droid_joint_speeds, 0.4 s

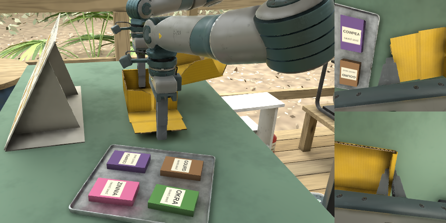R joints 64 15 -77 69 67 -84 33, 680 -55 25, -2 6 -100, 32 -95 -6, 9. L joints 57 51 -77 104 67 -82 70, 551 312 25, 0 0 -100, 31 -95 0, 0. Torso joints 787. Base. Camera 440 1044 434, 12 -90 -42, -99 -14 1

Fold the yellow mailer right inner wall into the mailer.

[0.00, 0.01, -0.01, 0.03, -0.02, 0.00, 0.03, 0.97, 0.12, 0.09, 0.14, 0.17, 0.26, 0.08, 0.01, 1.00, 0.000, 0.000, 0.000, 0.000]
